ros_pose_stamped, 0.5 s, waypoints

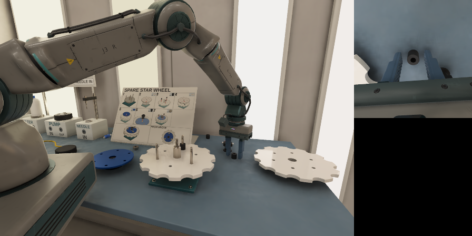R 343 -579 879, -1 0 -100, 71 71 -1, 37. Base. Camera -269 -328 1172, 97 -5 -23, -6 -100 -2
pose: {position: {x: 0.3425, y: -0.5789, z: 0.8792}, orientation: {x: -0.384, y: -0.923, z: 0.003, w: 0.003}}
gripper: {position: 0.0373}
base: {forward: 0.0000, left: 0.0000, turn_left: 0.000}

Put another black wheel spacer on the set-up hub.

pose: {position: {x: 0.3423, y: -0.5778, z: 0.8832}, orientation: {x: -0.384, y: -0.923, z: 0.004, w: 0.001}}
gripper: {position: 0.0003}
base: {forward: -0.0001, left: 0.0000, turn_left: 0.000}
